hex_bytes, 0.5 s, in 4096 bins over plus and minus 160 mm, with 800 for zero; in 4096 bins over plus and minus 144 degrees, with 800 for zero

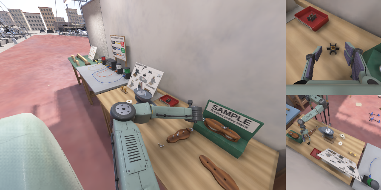R 306 525 575, 18 66 73, 97 0 -24, 66. Base. Head 41 32. Camera 1369, 0 53 85, 100 0 0

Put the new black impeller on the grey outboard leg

7937FC9A3800800800726800800800800800
